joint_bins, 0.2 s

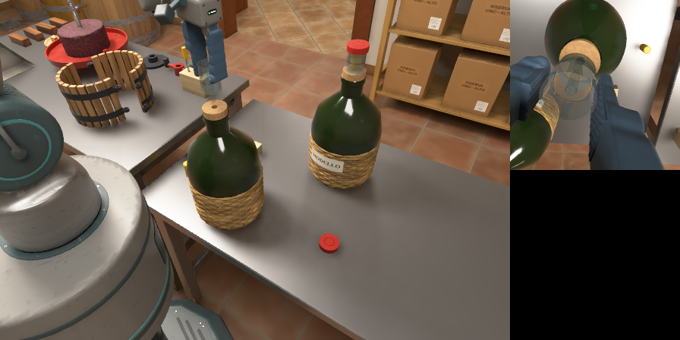R joints -18 3 129 0 48 8, 378 109 406, -1 0 -100, -17 99 0, 40. Torso joints 209. Camera 140 -505 745, 35 63 -69, 85 -53 -6

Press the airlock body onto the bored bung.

128 129 129 128 126 128 88 128
